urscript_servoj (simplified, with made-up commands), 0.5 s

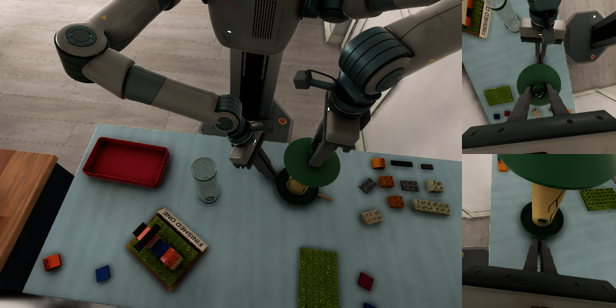R joints 95 12 -107 108 -102 41 22, 526 169 23, 9 55 -83, 99 -17 0, 7. L joints 137 41 -128 110 121 -76 146, 540 252 219, 0 -1 -100, -100 -4 0, 41. Torso joints 553. Camera 868 135 725, -47 -12 -87, -26 97 1
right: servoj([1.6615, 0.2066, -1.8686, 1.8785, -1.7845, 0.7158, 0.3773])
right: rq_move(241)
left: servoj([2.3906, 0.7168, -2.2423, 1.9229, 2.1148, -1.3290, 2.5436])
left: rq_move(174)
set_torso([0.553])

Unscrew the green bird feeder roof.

right: servoj([1.6621, 0.2085, -1.8681, 1.8832, -1.7945, 0.7143, 0.3830])
right: rq_move(255)
left: servoj([2.2382, 0.7846, -2.0114, 1.9236, 2.0195, -1.4764, 1.3904])
left: rq_move(175)
